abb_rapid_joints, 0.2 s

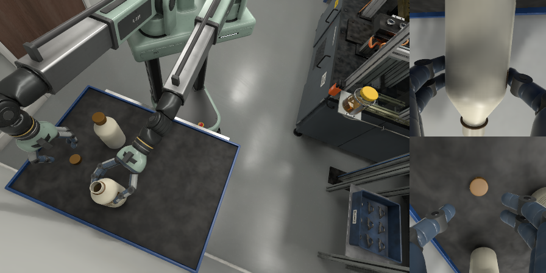R joints 46 100 213 0 -100 -163, 486 -619 1066, 0 0 -100, -46 89 0, 54, tips 0 -36 146, 12 36 146, -12 35 147. L joints -44 85 273 52 -20 -146, 661 -515 1070, 47 -83 -29, 87 49 0, 63, tips 0 39 145, 12 -41 147, -12 -42 147. Torso joints 693. Camera 840 -351 1705, -34 24 -91, 40 91 10
T_ROB_R: MoveAbsJ [45.8,99.9,213.1,0.1,-99.7,-163.5], vmax, fine, tool0;
T_ROB_R: g_MoveTo 54.5;
T_ROB_R: Set_thumb [0.0,-36.1,145.5];
T_ROB_R: Set_index [11.5,35.5,146.5];
T_ROB_R: Set_middle [-11.5,35.4,147.0];
T_ROB_L: MoveAbsJ [-44.1,84.9,272.7,52.4,-19.8,-145.6], vmax, fine, tool0;
T_ROB_L: g_MoveTo 63.1;
T_ROB_L: Set_thumb [0.0,39.0,144.8];
T_ROB_L: Set_index [11.5,-40.9,146.7];
T_ROB_L: Set_middle [-11.5,-41.5,146.8];
Set_torso [693.2];

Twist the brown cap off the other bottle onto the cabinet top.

T_ROB_R: MoveAbsJ [45.8,102.3,218.7,0.1,-102.2,-163.5], vmax, fine, tool0;
T_ROB_R: g_MoveTo 53.9;
T_ROB_R: Set_thumb [0.0,-36.2,146.1];
T_ROB_R: Set_index [11.5,34.7,146.6];
T_ROB_R: Set_middle [-11.5,35.1,147.1];
T_ROB_L: MoveAbsJ [-44.2,84.4,273.2,53.6,-19.5,-146.8], vmax, fine, tool0;
T_ROB_L: g_MoveTo 48.3;
T_ROB_L: Set_thumb [0.0,9.0,137.1];
T_ROB_L: Set_index [11.5,-14.7,141.5];
T_ROB_L: Set_middle [-11.5,-14.4,141.5];
